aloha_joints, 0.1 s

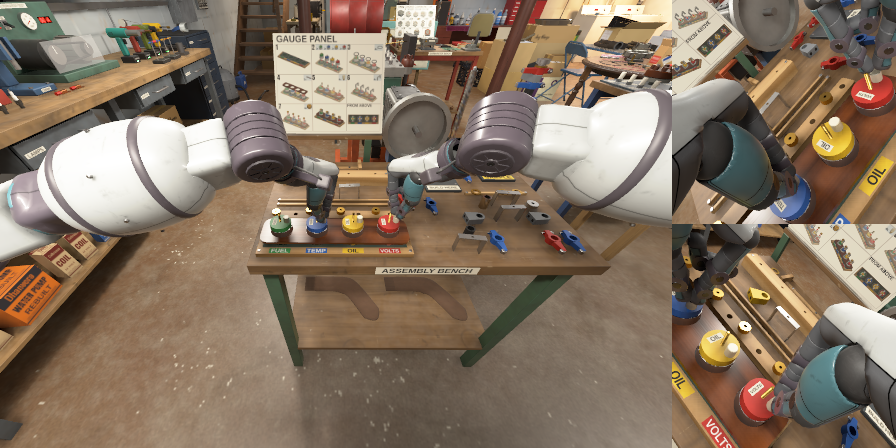R joints 128 60 -90 126 62 -62 49, 685 -142 98, 5 2 -100, 90 42 5, 0, tips 21 52 154, 25 68 155, 9 54 86. L joints 111 44 -72 124 52 -76 53, 688 31 89, 6 -3 -100, -90 42 -7, 0, tips 21 -47 153, 25 -62 154, 9 -54 88. Torso joints 275. Base. Head 0 43. Camera 259 0 450, 73 0 -68, 0 -100 0
[1.936, 0.775, -1.263, 2.172, 0.916, -1.332, 0.930, 0.00, 0.021, -0.047, 0.153, 0.025, -0.062, 0.154, 0.009, -0.054, 0.088, 2.229, 1.039, -1.573, 2.202, 1.085, -1.077, 0.853, 0.00, 0.021, 0.052, 0.154, 0.025, 0.068, 0.155, 0.009, 0.054, 0.086, 0.275, 0.000, 0.000, 0.000, 0.001, 0.750]

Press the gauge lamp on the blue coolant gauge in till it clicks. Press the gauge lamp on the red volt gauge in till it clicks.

[1.921, 0.774, -1.276, 2.165, 0.903, -1.323, 0.928, 0.00, 0.022, -0.057, 0.151, 0.026, -0.056, 0.152, 0.009, -0.054, 0.087, 2.228, 1.036, -1.574, 2.197, 1.088, -1.076, 0.849, 0.00, 0.021, 0.055, 0.152, 0.026, 0.064, 0.155, 0.009, 0.054, 0.086, 0.275, 0.000, 0.000, 0.000, 0.002, 0.751]
